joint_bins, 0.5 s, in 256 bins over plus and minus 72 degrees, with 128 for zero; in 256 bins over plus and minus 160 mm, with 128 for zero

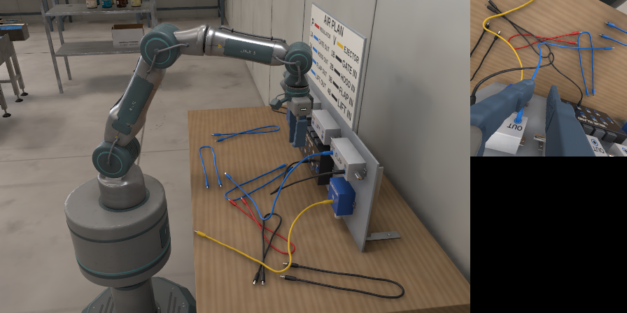R joints 9 22 77 1 80 -19, 598 -86 1064, 2 2 -100, -17 98 1, 26. Torso joints 50. Base. Camera 414 -1222 1663, 0 87 -50, 100 -1 -1

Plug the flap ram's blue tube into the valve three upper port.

114 108 157 136 132 72 124 128 128 128 128
